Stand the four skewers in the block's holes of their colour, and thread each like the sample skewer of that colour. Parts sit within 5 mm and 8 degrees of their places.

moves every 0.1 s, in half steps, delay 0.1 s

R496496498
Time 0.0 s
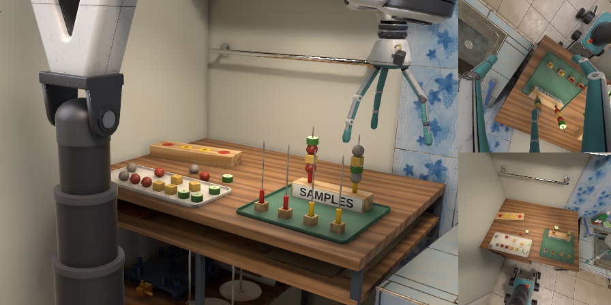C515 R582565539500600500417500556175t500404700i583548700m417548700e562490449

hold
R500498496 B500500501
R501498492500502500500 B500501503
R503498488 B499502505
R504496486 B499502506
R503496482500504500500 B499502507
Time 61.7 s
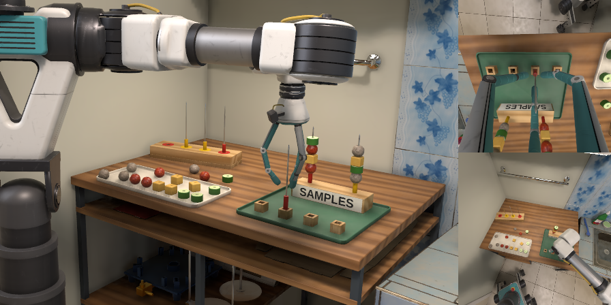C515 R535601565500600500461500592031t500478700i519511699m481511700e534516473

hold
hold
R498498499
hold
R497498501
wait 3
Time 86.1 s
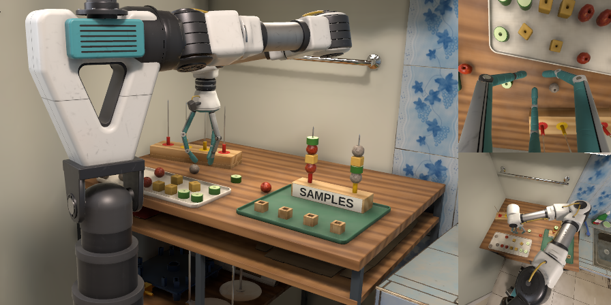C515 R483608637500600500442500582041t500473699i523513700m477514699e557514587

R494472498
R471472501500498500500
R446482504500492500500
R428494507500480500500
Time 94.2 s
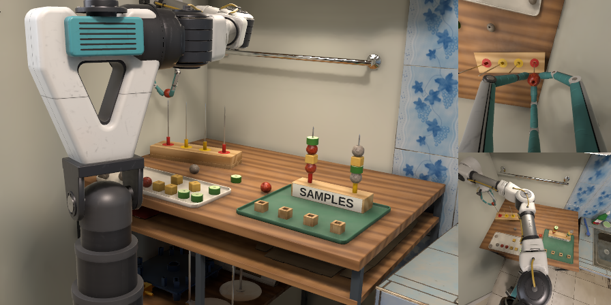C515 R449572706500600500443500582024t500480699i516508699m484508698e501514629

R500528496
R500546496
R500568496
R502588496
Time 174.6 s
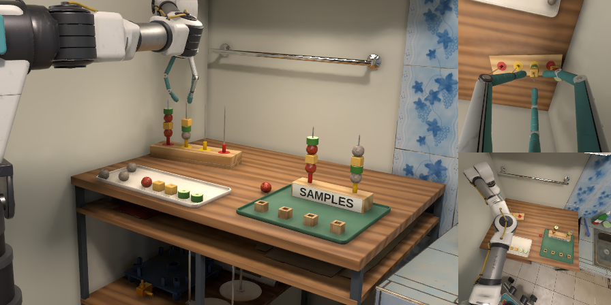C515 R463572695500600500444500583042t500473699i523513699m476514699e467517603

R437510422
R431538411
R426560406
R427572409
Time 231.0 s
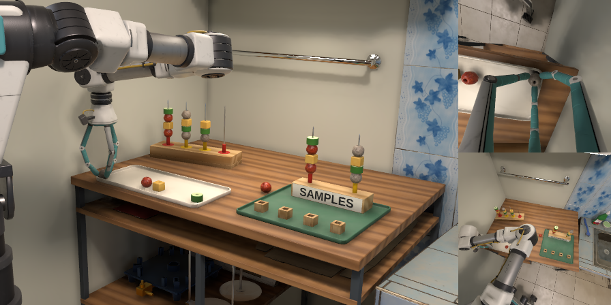C515 R410619634500600500443500582024t500483698i516509699m483510699e487528587

Ri489494496
hold
Rt500508498m512493496
Rt500509498i488494496
Rm513493496
R501494498i488493496
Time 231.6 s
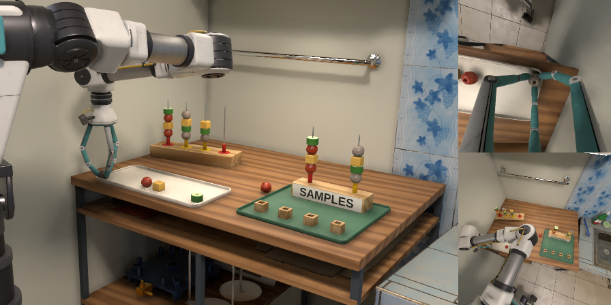C515 R410619634500600500443500582023t500483698i515509699m484510699e487528587

R502478501t500508498i489494497m511493497
R507456505t500506498i491495497m510494497
R524426516t500505498i492496497m508495497
R540408530t500504499i494497498m507496498
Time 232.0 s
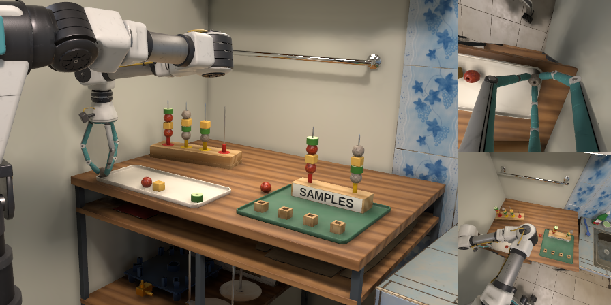C515 R411615635500600500443500582023t500483699i515509699m483510699e488526586

R558400544t500503499i495497498m506496498
R569404553t500505499i492496498m509495497
R577412560
R582420563t500506498
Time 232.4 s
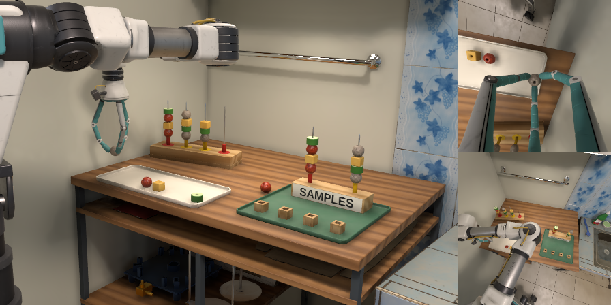C515 R419601641500600500443500582024t500483699i516509699m483510699e491521584

R585424566
R587430567t500505499i493497498m507496498
R588434569t500504499
R590438570
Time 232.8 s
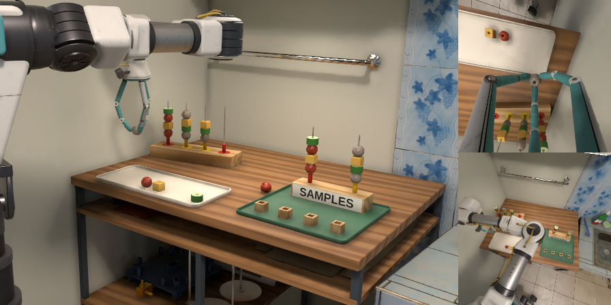C515 R436586654500600500443500582024t500483699i516509699m483510699e493517581

R592442571i494497498
R594444572t500504499m506496498
R594450572t500503499i495498498m506497498
R595452574
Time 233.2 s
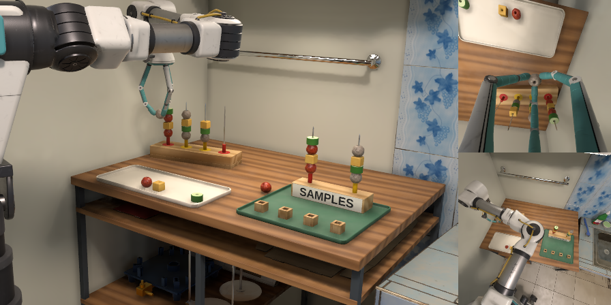C515 R452577667499600500443500582024t500483699i516509699m483510699e490518584

R597458575e453518545
R597462575t500505499i493497498m508496497e438520554
R595470572t500506498i491495497m510494496e427514561
R587478567t500507498e415508564
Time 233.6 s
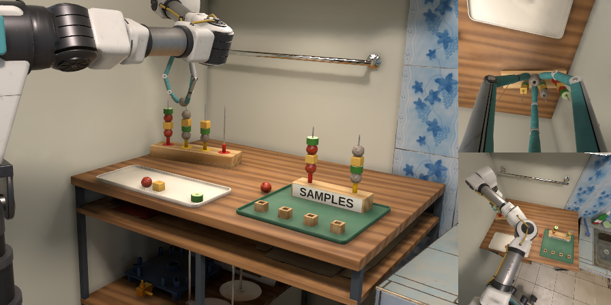C515 R469570680499600500443500582024t500483699i516509699m483510699e481521593

R566486549
R543490531i490495497
R522492514m510494497
R511494505
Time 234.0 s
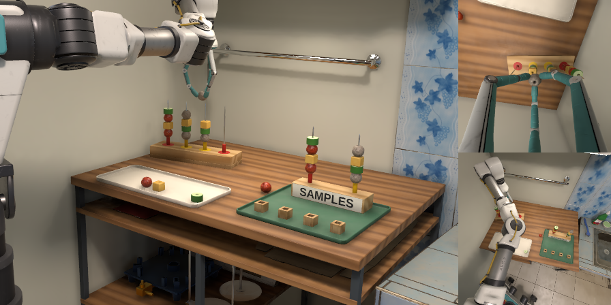C515 R479568689498600499443500582023t500483699i516509699m484510699e473521599

hold
hold
Rt500506498i491496497m509494497
hold
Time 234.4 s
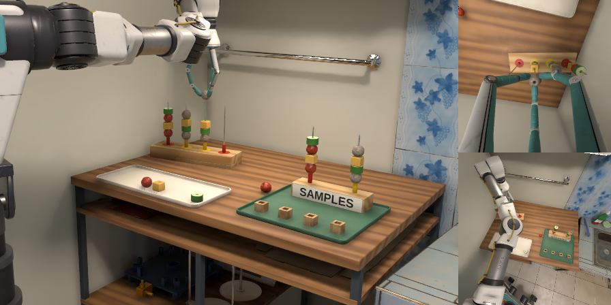C515 R481568690500600500443500582023t500483699i515509699m483510699e471520601

hold
hold
Rt500507498i490495497m511494496
R498498490
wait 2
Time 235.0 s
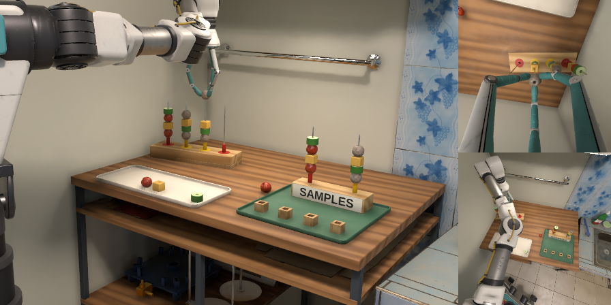C515 R481568690500600500443500582023t500483698i515509699m483510699e472521600

hold
hold
R499502493
R499508493
R499516493
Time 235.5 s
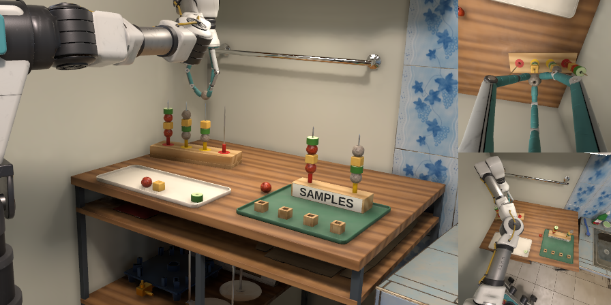C515 R481568690500600500443500582023t500483698i515509699m483510699e472521600

R498520495
R498524495
R498530495
R498548495
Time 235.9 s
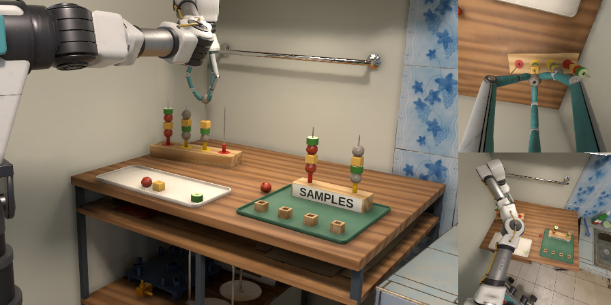C515 R481572690500600500443500582023t500483698i515509699m483510699e473522599

R498566495
R500566496
R500550494t500505499i493497498m508496498
R500526494t500502499i498499499m503499499
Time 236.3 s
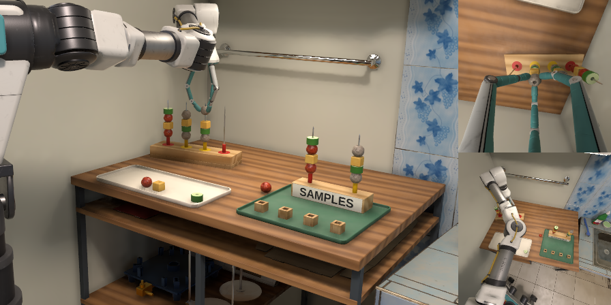C515 R481583690500600500443500582023t500483698i515509699m483510699e475526597

Rt500499500i501500500m499500500
Rt500499500i501501500m499500500
Rt500498500i501501500m498500500
Rt500497500i502501500m498501500
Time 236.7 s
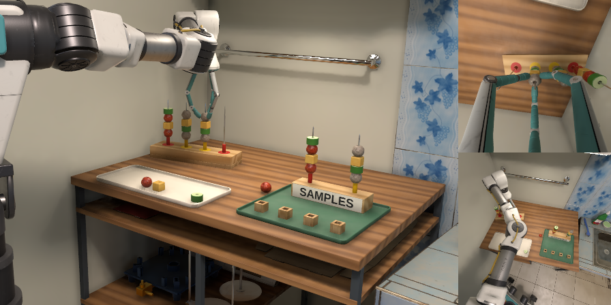C515 R481586690500600500443500582026t500482698i517510699m482511699e475526597

Rt500494500i505503500m495503500
Rt500493501i506503500
hold
hold
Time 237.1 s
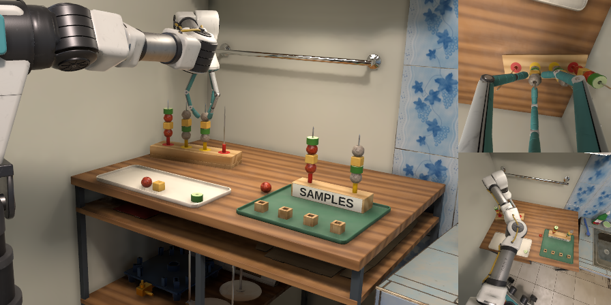C515 R481586690500600500443500582039t500475699i522513699m477513699e475526597

Rt500499500
Rt500499500
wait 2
R498478495
R494460493
R479452487
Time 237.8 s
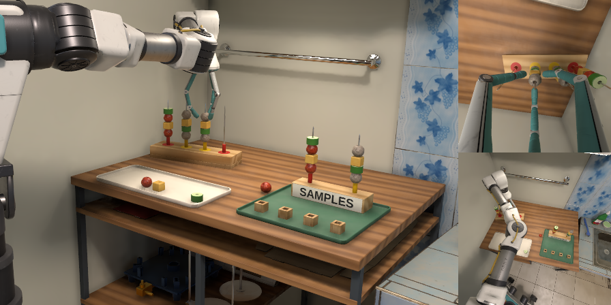C515 R481584690500600500443500582041t500473699i523513699m477513699e475526597

R460460477
R431478458
R407492437500502500500
R397504416500506500500
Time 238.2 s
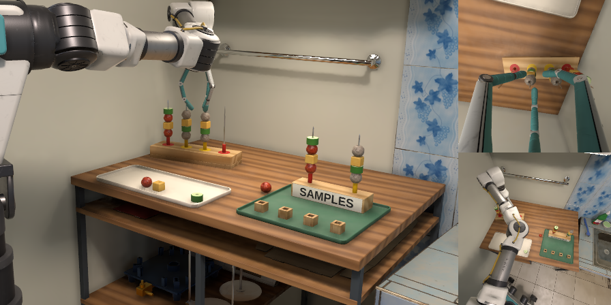C515 R473579686501600500443500582041t500473699i523513699m477513699e481525593

R402514398499512502500
R413524386499516502500
R428530377498520504500
R441536371498522504500
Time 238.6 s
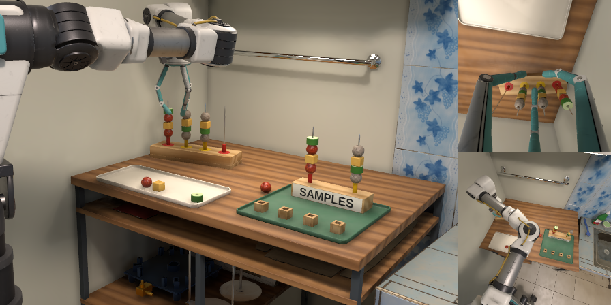C515 R457582670502600501448500586041t500473699i523513699m477514699e493517582

R453542368498524504500e551428430
R465546366498524504500e545434430
R474552366498524504500e537438433
R481556369498522504500
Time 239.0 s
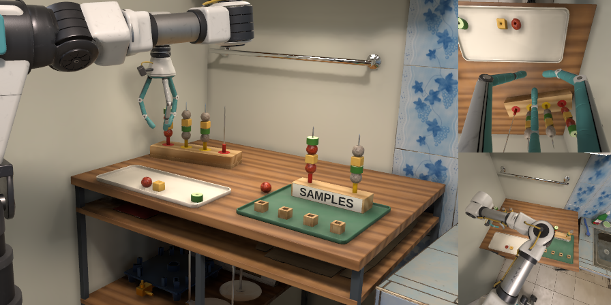C515 R449589648501600501461499592041t500473699i523513699m477514699e501504569

R482562371497520501500
R483566380497516501500
R481568390497514501500
R483556417499508502500
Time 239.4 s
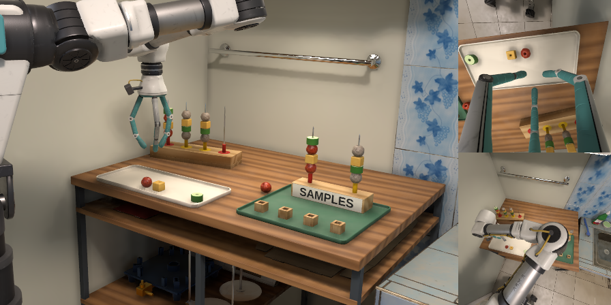C515 R446600627501600500471500596041t500473699i523513699m477514699e504496561

R486540444
R491522470
hold
hold
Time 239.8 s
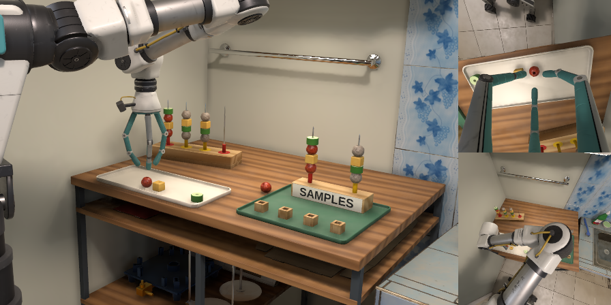C515 R443608618500600500474500597041t500473699i523513699m477514699e504495560

R499498497
R499498497
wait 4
R500498500
hold
hold
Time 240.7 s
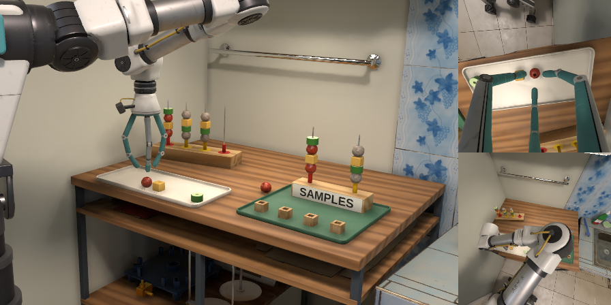C515 R443608617500600500474500597041t500473699i523513699m477514699e504495560

hold
R498512499
R500528500
R500544500
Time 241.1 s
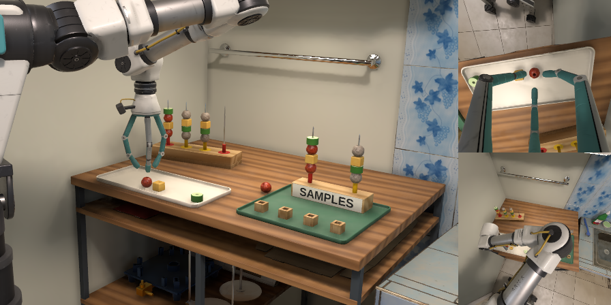C515 R443610618500600500474500596041t500473699i523513699m477514699e503496562

R501550498
R499546497
R499536497
R499522497
